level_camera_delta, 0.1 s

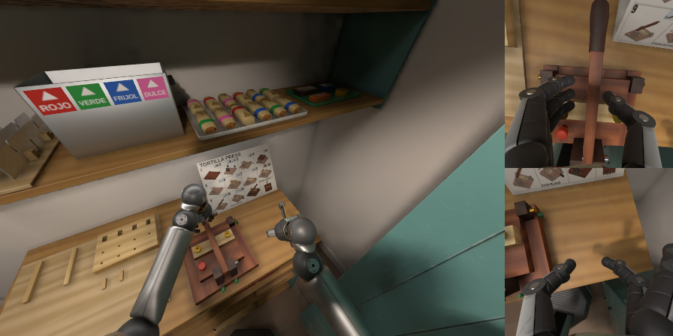R 111 638 353, -11 85 51, 95 -6 32, 39, tips 0 -30 145, 23 102 129, 0 28 147, -23 102 129. L -211 652 389, -10 98 17, 87 1 49, 43, tips 0 31 145, 23 -30 147, 0 -30 147, -23 -29 147. Base. Head 0 41. Camera 811, 0 66 75, 100 0 0

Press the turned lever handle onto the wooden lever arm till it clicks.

R500500500500500500499t500500500i500499501m500500500r500500500 L473492462500500500501t500501500i500500500m500500500r500499500 B500500500
